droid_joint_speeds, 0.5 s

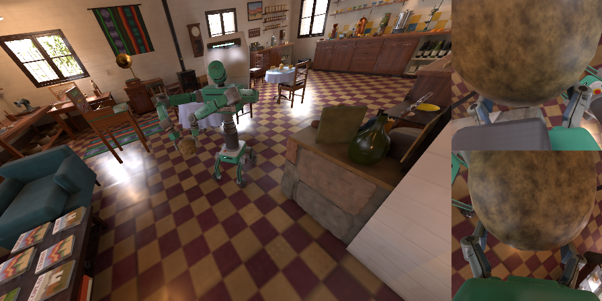R joints 103 34 67 86 121 52 -64, 598 -144 478, 9 48 -87, 96 19 20, 114. L joints 112 -1 62 84 101 64 -147, 541 -37 478, 26 1 -97, -70 -69 -19, 114. Torso joints 165. Base. Camera 1312 703 1136, -68 -42 -60, -42 89 -15

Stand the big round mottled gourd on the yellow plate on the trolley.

[0.00, 0.00, 0.00, -0.01, 0.00, 0.00, 0.00, 0.06, 0.00, 0.00, 0.00, 0.00, 0.00, 0.00, 0.00, 0.07, 0.000, -0.174, 0.040, 0.075]
